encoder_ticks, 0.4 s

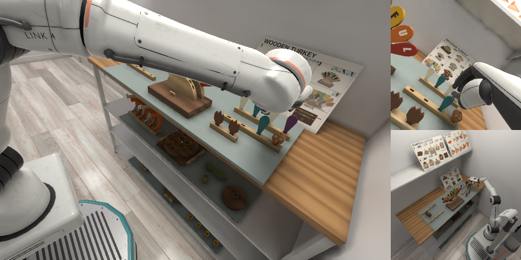R joints 35 24 78 47 56 -95, 758 -262 1002, 40 10 -91, 89 21 41, 12, tips 23 70 172, 30 102 178, 6 103 178, -14 57 94, -31 56 85. Torso joints 335. Base. Camera 253 -458 1297, 54 54 -65, 77 -62 12
2445,2316,2940,2582,2687,969,12,23,70,172,30,102,178,6,103,178,-14,57,94,-31,56,85,335,0,0,2048

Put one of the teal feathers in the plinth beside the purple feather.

2446,2320,2956,2602,2677,947,12,23,69,172,30,102,178,6,103,178,-14,57,94,-30,56,85,335,0,0,2048
